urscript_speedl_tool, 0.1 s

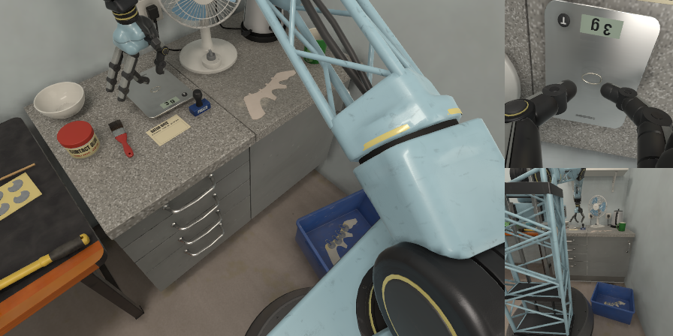R -309 579 792, 7 100 6, -67 9 -74, 30, tips 0 -28 176, 30 125 157, 0 25 178, -30 124 157. Camera 1406, 0 80 60, 100 0 0

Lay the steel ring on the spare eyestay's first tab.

speedl(in_tool([-0.017, 0.016, 0.073, -0.20, 0.06, 0.21]), a=5)
rq_move(205)
set_thumb([0.000, 0.000, 0.000])
set_index([0.000, 0.000, 0.000])
set_middle([0.000, 0.000, 0.000])
set_ring([0.000, 0.000, 0.000])
